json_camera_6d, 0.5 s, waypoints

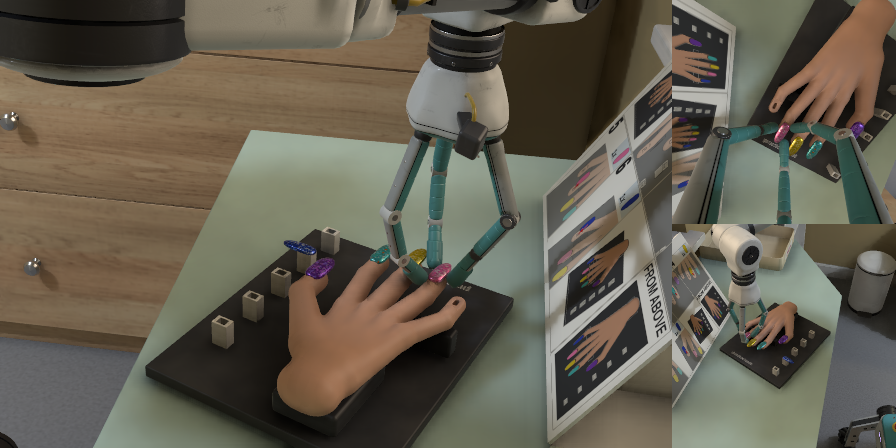R 94 41 816, -5 86 51, -86 -29 41, 21, tips 0 -17 200, 14 10 200, -15 9 199. Camera 509, 4 -86 -51
{"arm": {"position": [0.094, 0.041, 0.816], "rotation": [-0.500, 0.424, -0.755, -0.865, -0.290, 0.410], "gripper": 0.021, "thumb": [0.000, -0.017, 0.200], "index": [0.014, 0.010, 0.200], "middle": [-0.015, 0.009, 0.199]}}

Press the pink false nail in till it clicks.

{"arm": {"position": [0.094, 0.030, 0.806], "rotation": [-0.500, 0.424, -0.755, -0.865, -0.290, 0.410], "gripper": 0.011, "thumb": [0.000, -0.012, 0.200], "index": [0.010, 0.006, 0.200], "middle": [-0.011, 0.006, 0.199]}}
